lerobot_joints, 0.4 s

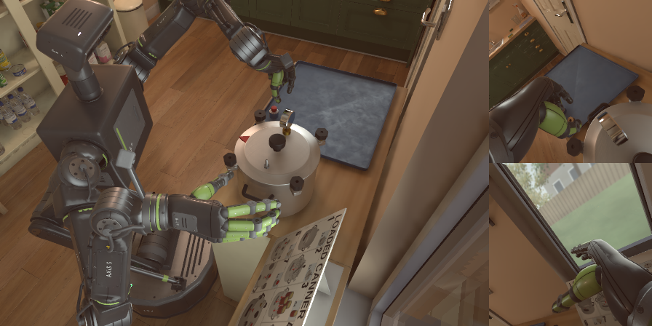R joints 49 57 11 120 60 -78 89, 477 -340 412, 69 68 -25, 72 -66 20, 96, tips 15 -12 123, 21 106 124, 4 106 125, -13 107 122, -28 104 102. L joints 131 18 -111 87 93 -98 117, 529 111 258, 11 -8 -99, -57 -82 0, 22, tips 15 -21 124, 15 -72 125, 6 -44 74, -10 -40 66, -21 -39 60. Torso joints 294. Base. Camera 525 -684 898, -10 64 -77, 99 10 -4
{"right_j1.pos": 49.3, "right_j2.pos": 56.6, "right_j3.pos": 11.4, "right_j4.pos": 120.0, "right_j5.pos": 59.9, "right_j6.pos": -77.7, "right_j7.pos": 88.8, "right_grip.pos": 100, "right_thumb_x.pos": 15.0, "right_thumb_y.pos": -12.0, "right_thumb_z.pos": 123.1, "right_index_x.pos": 21.1, "right_index_y.pos": 105.7, "right_index_z.pos": 124.2, "right_middle_x.pos": 4.0, "right_middle_y.pos": 106.4, "right_middle_z.pos": 125.3, "right_ring_x.pos": -12.5, "right_ring_y.pos": 106.7, "right_ring_z.pos": 121.6, "right_little_x.pos": -28.2, "right_little_y.pos": 104.4, "right_little_z.pos": 102.2, "left_j1.pos": 131.2, "left_j2.pos": 17.7, "left_j3.pos": -110.8, "left_j4.pos": 86.5, "left_j5.pos": 92.8, "left_j6.pos": -97.5, "left_j7.pos": 117.1, "left_grip.pos": 23, "left_thumb_x.pos": 15.2, "left_thumb_y.pos": -20.5, "left_thumb_z.pos": 124.2, "left_index_x.pos": 15.3, "left_index_y.pos": -71.7, "left_index_z.pos": 125.1, "left_middle_x.pos": 6.1, "left_middle_y.pos": -43.8, "left_middle_z.pos": 73.9, "left_ring_x.pos": -9.7, "left_ring_y.pos": -40.3, "left_ring_z.pos": 65.9, "left_little_x.pos": -21.3, "left_little_y.pos": -38.6, "left_little_z.pos": 59.6, "t1.pos": 294.5, "forward.pos": 0.0, "left.pos": 0.0, "turn_left.pos": 0.0}

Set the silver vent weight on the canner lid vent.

{"right_j1.pos": 49.0, "right_j2.pos": 56.5, "right_j3.pos": 11.6, "right_j4.pos": 120.0, "right_j5.pos": 59.9, "right_j6.pos": -77.7, "right_j7.pos": 88.7, "right_grip.pos": 100, "right_thumb_x.pos": 14.9, "right_thumb_y.pos": -12.0, "right_thumb_z.pos": 123.1, "right_index_x.pos": 21.1, "right_index_y.pos": 105.6, "right_index_z.pos": 124.3, "right_middle_x.pos": 3.9, "right_middle_y.pos": 106.3, "right_middle_z.pos": 125.3, "right_ring_x.pos": -12.6, "right_ring_y.pos": 106.7, "right_ring_z.pos": 121.6, "right_little_x.pos": -28.2, "right_little_y.pos": 104.3, "right_little_z.pos": 102.2, "left_j1.pos": 132.8, "left_j2.pos": 30.5, "left_j3.pos": -113.5, "left_j4.pos": 107.4, "left_j5.pos": 81.5, "left_j6.pos": -86.9, "left_j7.pos": 137.6, "left_grip.pos": 23, "left_thumb_x.pos": 15.1, "left_thumb_y.pos": -20.8, "left_thumb_z.pos": 124.2, "left_index_x.pos": 15.3, "left_index_y.pos": -72.7, "left_index_z.pos": 125.6, "left_middle_x.pos": 6.1, "left_middle_y.pos": -43.7, "left_middle_z.pos": 73.5, "left_ring_x.pos": -9.7, "left_ring_y.pos": -40.3, "left_ring_z.pos": 65.4, "left_little_x.pos": -21.5, "left_little_y.pos": -38.8, "left_little_z.pos": 59.3, "t1.pos": 295.2, "forward.pos": 0.0, "left.pos": 0.0, "turn_left.pos": 0.0}
